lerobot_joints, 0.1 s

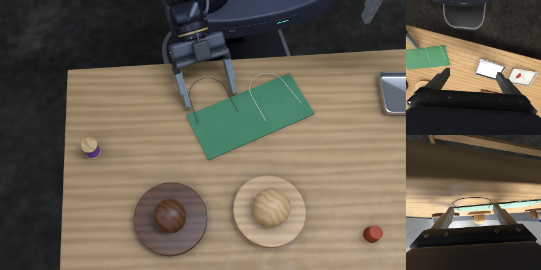R joints 6 6 7 149 -163 31 145, 407 -198 867, 81 8 -59, -11 99 0, 93. L joints -31 16 -5 77 -17 96 25, 424 134 1076, 0 0 -100, 0 100 0, 110. Torso joints 396. Camera 835 -328 1716, -37 10 -92, 23 97 1
{"right_j1.pos": 6.0, "right_j2.pos": 6.2, "right_j3.pos": 7.3, "right_j4.pos": 149.2, "right_j5.pos": -163.1, "right_j6.pos": 30.8, "right_j7.pos": 145.5, "right_grip.pos": 84, "left_j1.pos": -30.8, "left_j2.pos": 16.4, "left_j3.pos": -5.2, "left_j4.pos": 76.6, "left_j5.pos": -16.6, "left_j6.pos": 95.8, "left_j7.pos": 25.2, "left_grip.pos": 100, "t1.pos": 396.5}

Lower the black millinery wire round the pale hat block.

{"right_j1.pos": 6.0, "right_j2.pos": 6.2, "right_j3.pos": 7.3, "right_j4.pos": 149.2, "right_j5.pos": -163.0, "right_j6.pos": 30.8, "right_j7.pos": 145.4, "right_grip.pos": 75, "left_j1.pos": -30.8, "left_j2.pos": 16.4, "left_j3.pos": -5.2, "left_j4.pos": 76.6, "left_j5.pos": -16.6, "left_j6.pos": 95.8, "left_j7.pos": 25.2, "left_grip.pos": 100, "t1.pos": 396.5}
